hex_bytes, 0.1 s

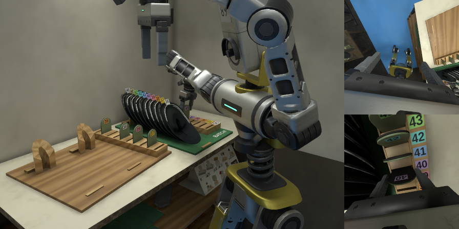R 84 517 1656, -13 99 10, 63 0 78, 71. L -44 96 736, 0 100 0, -36 0 93, 110. Base. Camera 628, 0 31 95, 100 -1 0

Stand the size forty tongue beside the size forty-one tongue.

80B80C81C80C7CC80271C800800800800800800000800800800
